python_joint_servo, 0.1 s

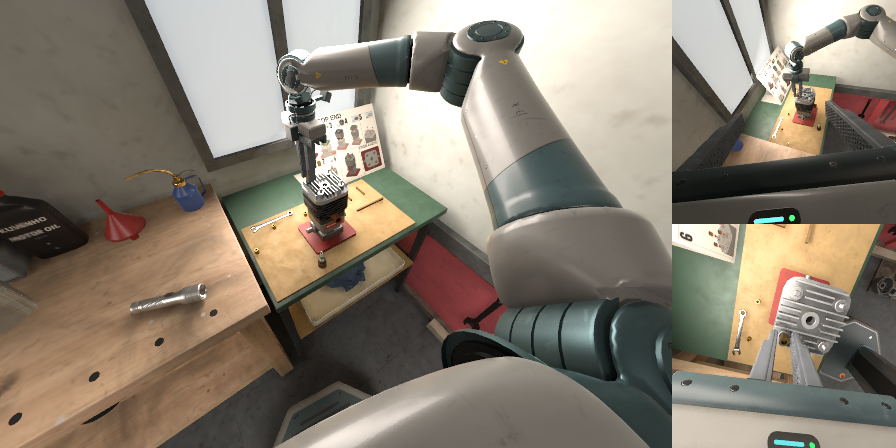R joints 109 31 -109 87 -73 83 126, 671 -190 255, 0 0 -100, -96 -28 0, 21. L joints 100 53 -32 113 -69 89 18, 488 203 650, 47 -71 -52, -84 -55 -1, 128. Torso joints 717. Base. Head -24 47. Camera 128 -32 642, 62 -28 -73, -41 -91 0
right.servo_j([1.909, 0.544, -1.901, 1.515, -1.274, 1.442, 2.192])
right.gripper.move(0.021)
left.servo_j([1.741, 0.921, -0.556, 1.976, -1.204, 1.549, 0.320])
left.gripper.move(0.128)
torso.move(0.717)
base.move(0.000, 0.000, 0.000)
head.move(-0.427, 0.817)

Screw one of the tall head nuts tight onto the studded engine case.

right.servo_j([1.873, 0.554, -1.841, 1.516, -1.311, 1.481, 1.584])
